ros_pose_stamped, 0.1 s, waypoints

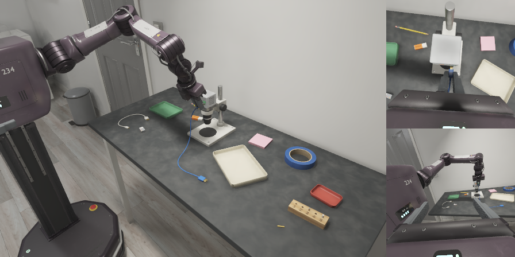R 329 -66 355, -20 98 -7, 97 19 -13, 110. L 499 550 179, 3 40 -92, 100 -7 1, 10. Camera 1158 -147 687, -60 59 -54, 73 68 -6
right_pose: {position: {x: 0.3294, y: -0.0661, z: 0.3552}, orientation: {x: -0.498, y: -0.537, z: -0.397, w: 0.554}}
right_gripper: {position: 0.1100}
left_pose: {position: {x: 0.4987, y: 0.5502, z: 0.1792}, orientation: {x: -0.715, y: -0.669, z: -0.150, w: 0.136}}
left_gripper: {position: 0.0099}

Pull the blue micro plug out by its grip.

right_pose: {position: {x: 0.3288, y: -0.0687, z: 0.3553}, orientation: {x: -0.497, y: -0.536, z: -0.398, w: 0.554}}
left_pose: {position: {x: 0.4963, y: 0.5268, z: 0.1801}, orientation: {x: -0.709, y: -0.674, z: -0.175, w: 0.108}}
left_gripper: {position: 0.0005}
